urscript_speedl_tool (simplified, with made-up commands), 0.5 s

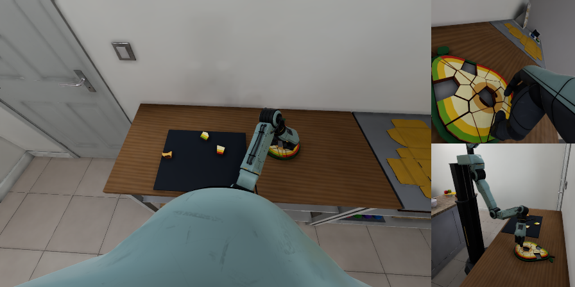R 341 732 473, 0 100 0, 100 0 -1, 24, tips 23 27 128, 23 86 131, 8 52 89, -13 49 80. Base. Camera 1632, 0 83 55, 100 0 0

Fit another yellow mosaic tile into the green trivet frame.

speedl(in_tool([0.003, -0.165, 0.000, -0.01, 0.00, -1.53]), a=5)
rq_move(203)
set_thumb([0.000, 0.000, 0.000])
set_index([0.000, 0.000, 0.000])
set_middle([0.000, 0.000, 0.000])
set_ring([0.000, 0.000, 0.000])
set_base([0.000, 0.000, 0.000])
